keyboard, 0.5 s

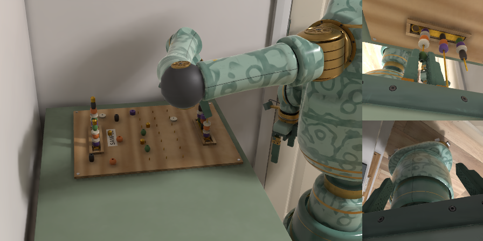R 360 868 1314, 0 100 0, 59 0 81, 110. L 92 648 1169, 33 94 6, -19 0 98, 14. Base. Camera 1583, 2 50 86, 100 -3 0

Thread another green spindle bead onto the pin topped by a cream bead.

L> f15 x14
